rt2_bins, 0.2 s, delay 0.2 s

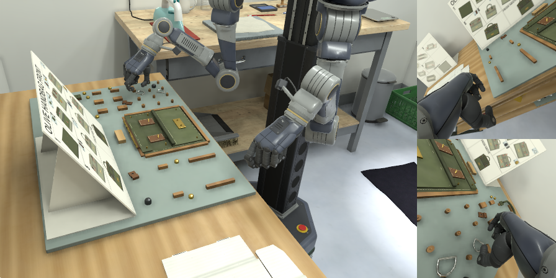R 366 -357 34, 7 -15 -99, 99 16 4, 22, tips 17 21 107, 17 72 108, 7 44 74, -10 40 66, -21 39 59. L 420 274 77, 0 0 -100, -97 26 0, 23, tips 17 -21 106, 17 -73 108, 6 -44 74, -10 -40 66, -21 -39 60. Base. Camera 1055 698 640, -60 -59 -55, -72 69 4

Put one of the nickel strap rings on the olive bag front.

0 125 125 128 135 130 129 196 128 128 128 128 128 128 128 128 128 128 128 128 128 128 128 128 128 128 128 128 128 195 128 128 128 128 128 128 128 128 128 128 128 128 128 128 128 128 128 128
